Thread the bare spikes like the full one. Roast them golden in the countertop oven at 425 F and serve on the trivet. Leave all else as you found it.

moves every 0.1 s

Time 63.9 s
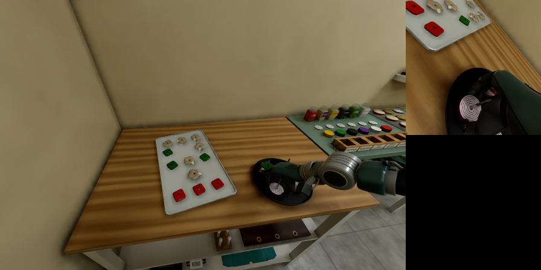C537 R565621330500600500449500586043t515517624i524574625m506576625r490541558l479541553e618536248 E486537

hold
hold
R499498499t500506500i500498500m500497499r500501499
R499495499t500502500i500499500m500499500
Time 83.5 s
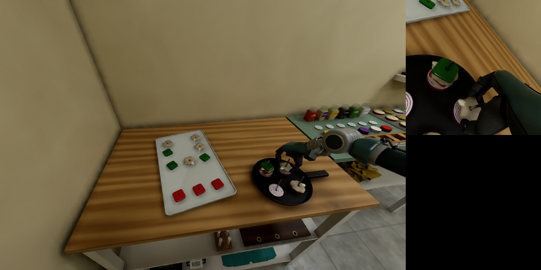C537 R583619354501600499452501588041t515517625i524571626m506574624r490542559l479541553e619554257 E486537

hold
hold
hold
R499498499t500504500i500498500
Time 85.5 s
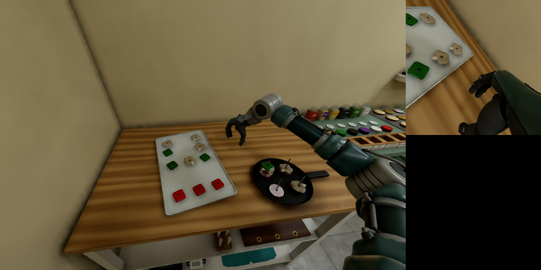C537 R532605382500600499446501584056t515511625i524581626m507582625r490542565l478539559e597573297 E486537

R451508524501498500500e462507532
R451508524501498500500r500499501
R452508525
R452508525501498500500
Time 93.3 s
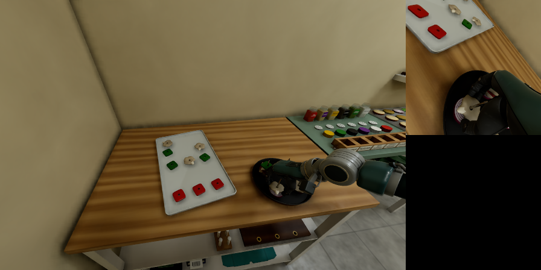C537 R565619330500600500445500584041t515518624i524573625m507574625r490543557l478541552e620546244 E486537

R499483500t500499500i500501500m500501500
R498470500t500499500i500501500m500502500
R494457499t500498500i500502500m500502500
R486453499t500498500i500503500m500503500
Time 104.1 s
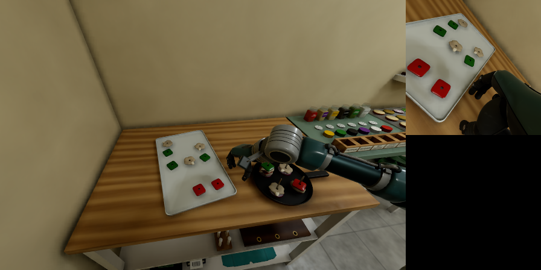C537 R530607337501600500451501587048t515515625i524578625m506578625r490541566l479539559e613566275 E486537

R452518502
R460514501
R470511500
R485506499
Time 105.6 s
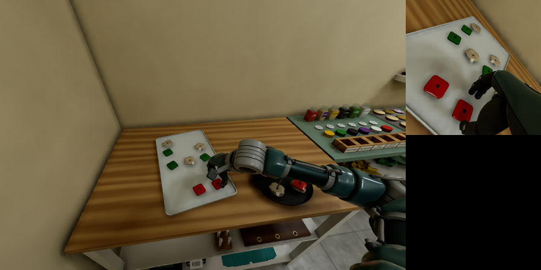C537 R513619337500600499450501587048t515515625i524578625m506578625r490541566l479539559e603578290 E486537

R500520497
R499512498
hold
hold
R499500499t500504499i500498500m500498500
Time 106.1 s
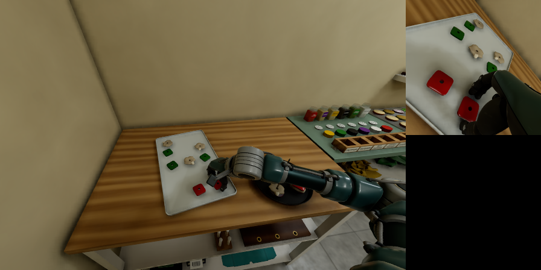C537 R513623337500600500451500587048t515515625i524578625m506578625r490541566l479539559e603579289 E486537

R499499499t500506499i500495500m500496500
hold
Rt500504500i500496500m500496500
Ri500496500m500496500
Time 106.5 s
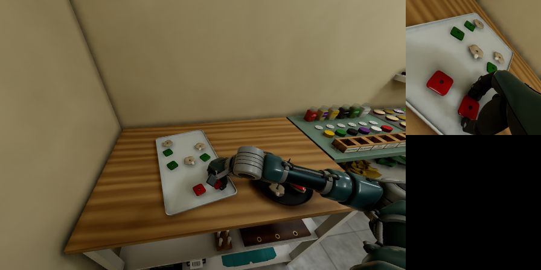C537 R512623337500600500450500587038t515521624i524573625m506573625r490541566l479539559e603579289 E486537

Rt500503500i500496500m500496500
Rt500498500i500496500m500501500
Rt500502500i500501500m500499500
Rt500507499i500499500m500498499r500500498l500500498
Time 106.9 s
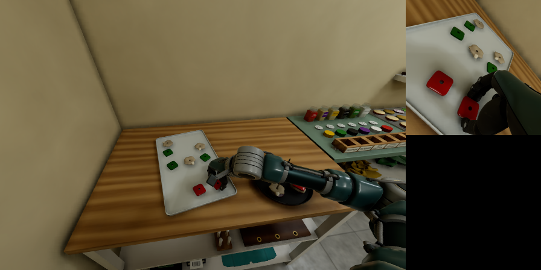C537 R513623337500600500450501587037t515520624i524572625m506572625r490541566l479539559e603579289 E486537

Rt501509499r500500497l501500497
R499498499i500497499m500496499
R500495499i500496499r500500497l501501497
R501483499r500500497
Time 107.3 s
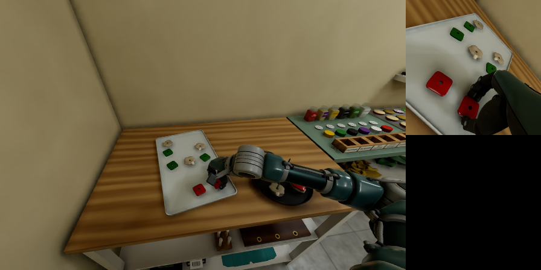C537 R513622337500600500450500587034t515523624i524571625m506571625r490541563l479540556e603579289 E486537

R505471500t500506499l500500498
R518465504i499497500r500500497l500500498
R533467507
R545472510
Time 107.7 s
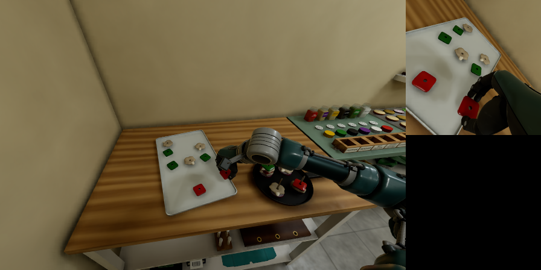C537 R522608339500600500450500587034t515523624i523571625m506571625r491540559l479540553e607572285 E486537

R550478511r499501499l500501499
R552482512
R552485512
R552488512r500501499
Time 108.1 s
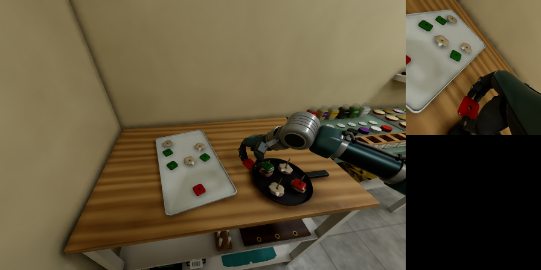C537 R541602344500600500450500587034t515522624i523571625m506571625r490541558l478541553e616562270 E486537

R553492511500501500500
R554495511
R554498512
R554500512
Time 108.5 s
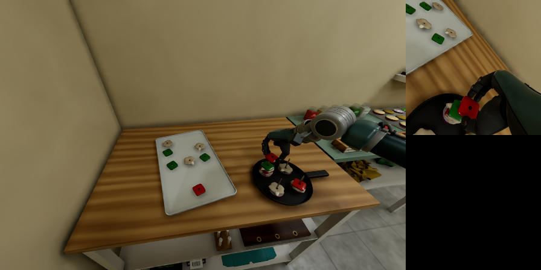C537 R566599350500600500451500587034t515522624i523571625m506571625r490542558l479541553e619555259 E486537

R551502511
R542502508
R531501506
R516500503
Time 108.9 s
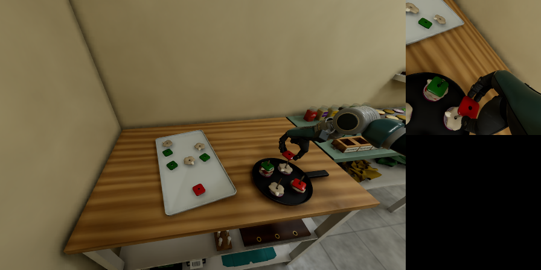C537 R582600353500600500451500587034t515522624i523571625m506571625r490542558l479541553e620552255 E486537

hold
R499499499
hold
R499500499
R500504499
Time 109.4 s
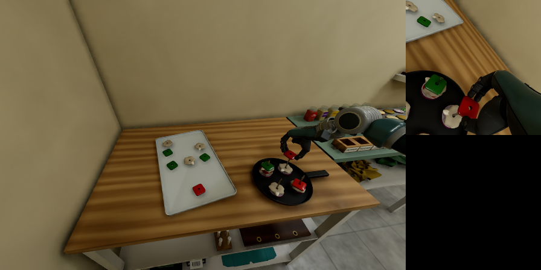C537 R583600353500600500451500587034t515522624i523571625m506571625r490542558l479541553e620552255 E486537

R500508498
R500510498
R500510498
R499509499
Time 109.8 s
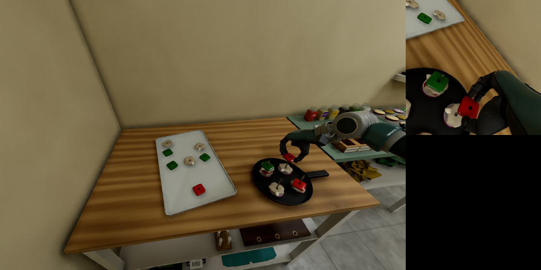C537 R583604353500600500451500587034t515522624i523571625m506571625r490542558l479541553e620552255 E486537

R499510499
R499515499
R499521499
R499523499
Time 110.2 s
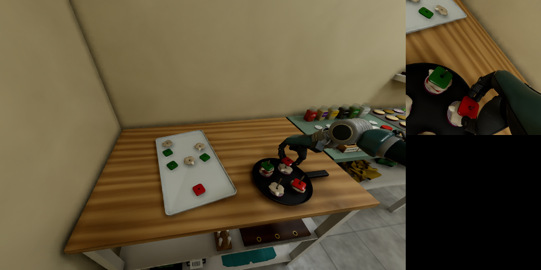C537 R583610353501600500451500587034t515522624i523571625m506571625r490542558l479541553e620552256 E486537

R499521499
R499512499
hold
R499499499
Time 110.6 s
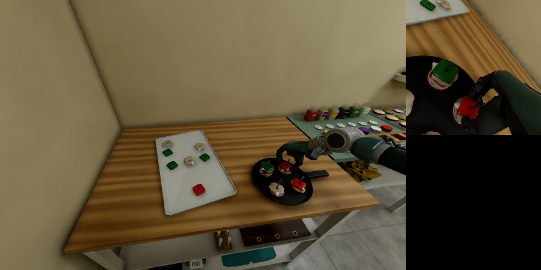C537 R583616353500600500451500587034t515522624i523571625m506571625r490542558l479541553e619553256 E486537

hold
Rt500505499m500498500
R499498499t500502500i500499500m500499500
R499495499t500499500i500501500m500501500
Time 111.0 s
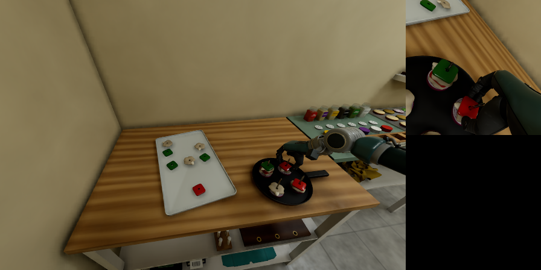C537 R583616353501600500451500587034t515522624i523571625m506571625r490542558l479541553e619553256 E486537

R499483499t500499500i500502500m500501500
R497470499t500498500i500502500m500502500
R489460496t500498500i500503500m500503500
R478459494t500495500i500506500m500506500r500500502l500499502
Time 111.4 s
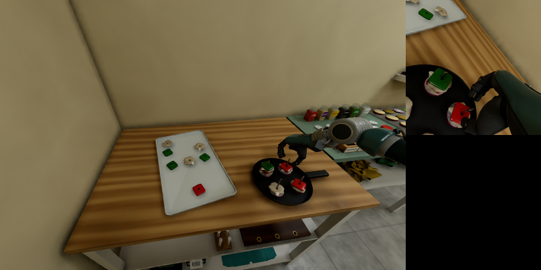C537 R582608353500600500451500587038t515520624i523573625m506573625r490542558l479541553e619552255 E486537

R463472490l501498503
R451489487r500499506l501497503
R445499485t500498500l501498503
R444501485r500499505l500500502
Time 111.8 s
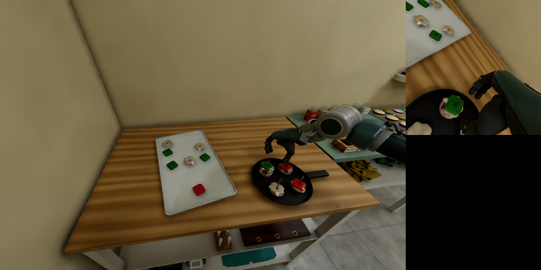C537 R564599349501600500451500587048t515516624i523578625m506578625r490541563l479538556e619554258 E486537

R444503485500499500500r500499503l500500502
R444505485r500500502
R444507485r500500501l500500502e491519531
R445509485
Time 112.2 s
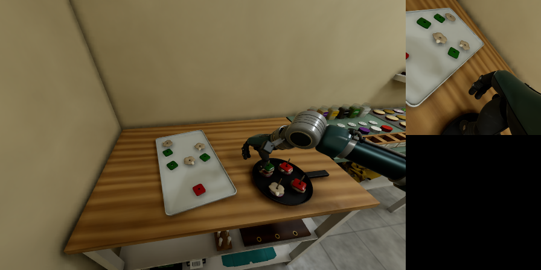C537 R541602343501600500451501587048t515515624i523578625m506578625r490540566l479538558e616561269 E486537

R445511485
R446514485500499500500l500501501
R446514485
R446514485
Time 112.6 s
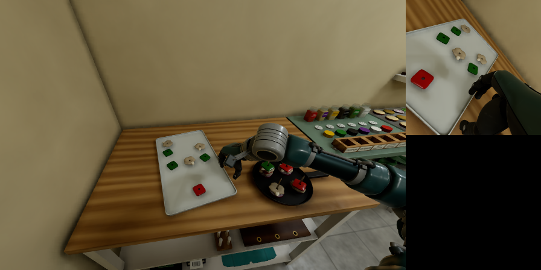C537 R520607337501600500450500587048t515515624i523578625m506578625r490540566l478539560e607572285 E486537

R446514485
R449513486500499500500e464522534
R458510488
R469507491
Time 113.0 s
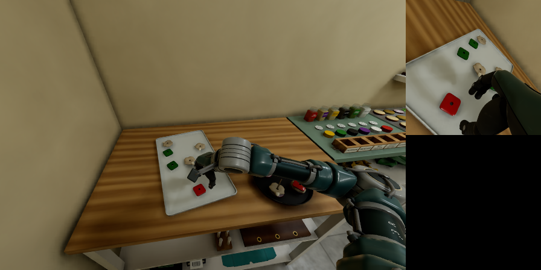C537 R501612333500600500449501586048t515515624i523578625m506578625r490540566l478539560e592581300 E486537

R483504494
hold
hold
hold
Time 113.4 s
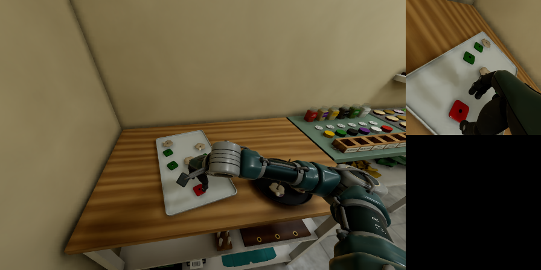C537 R496614331501600500449501586048t515515624i523578625m506578625r490540566l478539560e588583302 E486537

R498511499
R497521499
R498525498
R499520498
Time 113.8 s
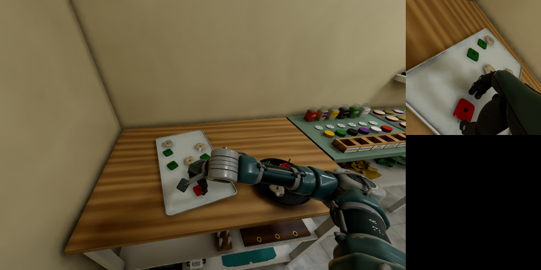C537 R495620331501600500449501586048t515515624i523578625m506578625r490540566l478539560e588586301 E486537

R499512498
hold
hold
R499500499t500503500i500497500m500498500
R499499499t500505500i501495500m500495500
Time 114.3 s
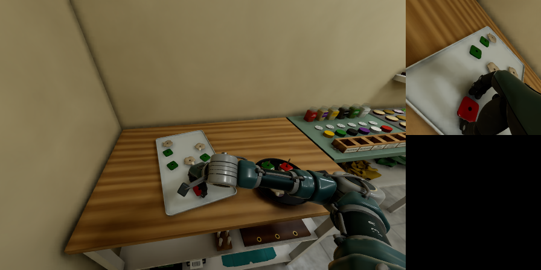C537 R495623331500600500449500586048t515516624i523578625m506578625r490540566l478539560e589588300 E486537

Rt500505500
R500499498t500505500i500495500m500495500
Rt500504500i500495500m500495500
Rt500504500i500495500
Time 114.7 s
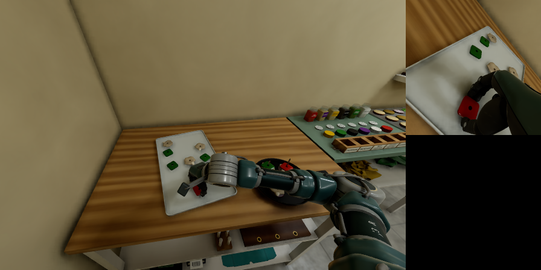C537 R495623331500600500449500586038t515520625i524573625m506572625r490540566l478539560e589588300 E486537

Rt500501500i500499500m500499500
Rt500506498i499498499m500499499r500500499l501500498
Rt500508498m500498499r500500497
Rt501509498i499496499m500496499l501500497
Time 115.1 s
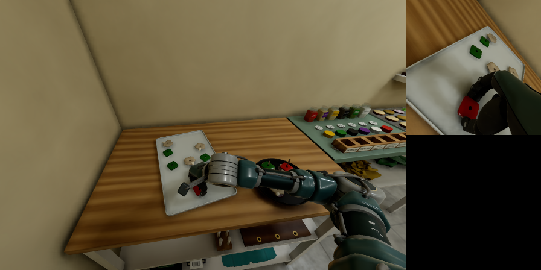C537 R495623331500600500449501586035t515522624i524571625m506571625r490540565l479539558e589588300 E486537

R499499499t501507499r500500497
R499495499r500500497l500500497
R500484499r500500497
R504472499t500507499r500500497l500500498
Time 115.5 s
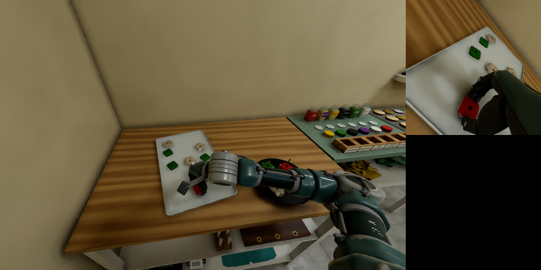C537 R495620331500600499449501586034t515522624i523571625m506570625r490540561l479539555e589587301 E486537

R519468499r500501497l500501498
R535471499
R547478499
R552484498r499501499l500501499
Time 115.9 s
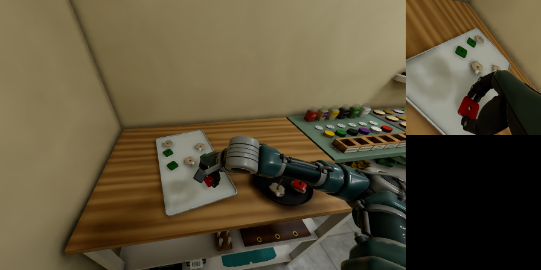C537 R508609331500600500449500586034t515522624i523571625m506570625r490541558l479540553e599578294 E486537

R553487498
R553487499
R552487499
R553488499
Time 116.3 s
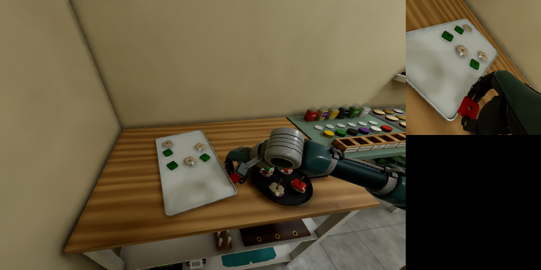C537 R527604331501600500449500586034t515522624i523571625m506570625r490542558l478541553e615564272 E486537

R553489499
R554492499e513465444
R553495499e507472450
R551497499
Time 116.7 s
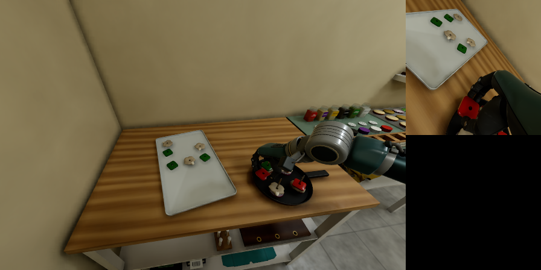C537 R551600331501600500449500586034t515522624i523571625m506570625r490542558l478541553e620549251 E486537

R542499499
R531501499
R516501499
hold
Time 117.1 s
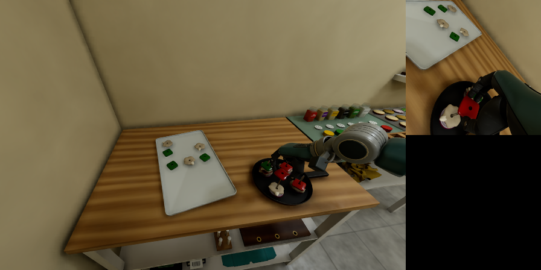C537 R565600331500600500449500586034t515522624i523571625m506570625r490542558l478541553e620544241 E486537

hold
hold
hold
hold
R498500499
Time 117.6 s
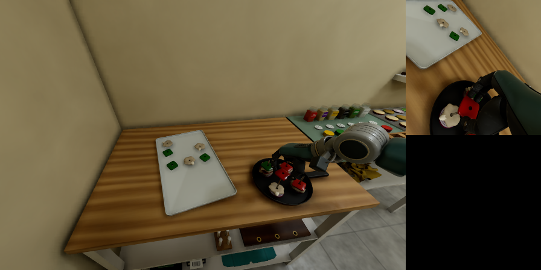C537 R565600330501600500449500586034t515522624i523571625m506570625r490542558l478541553e620544241 E486537

hold
hold
hold
R499504498
R499509497
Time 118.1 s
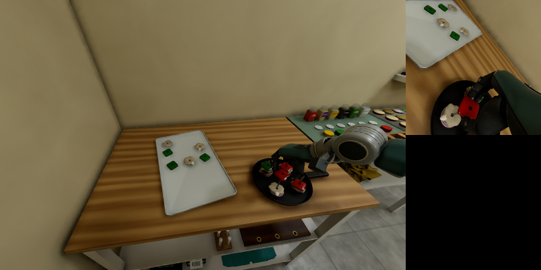C537 R565602330501600500449500586034t515522624i523571625m506570625r490542558l478541553e620544241 E486537

R499511497
R499510498
R499510499
R499511499
